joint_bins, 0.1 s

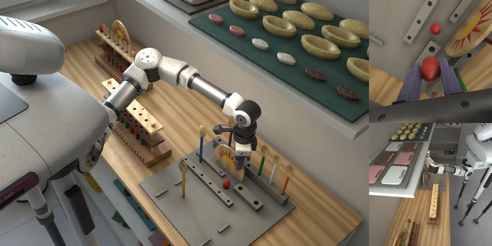R joints -12 108 95 102 73 82 -34, 631 -321 184, 0 0 -100, 80 59 0, 29. Torso joints 677. Base. Camera -81 -675 1101, 55 47 -69, 65 -76 0

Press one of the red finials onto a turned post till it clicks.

113 131 121 139 125 131 140 0 128 128 128 128
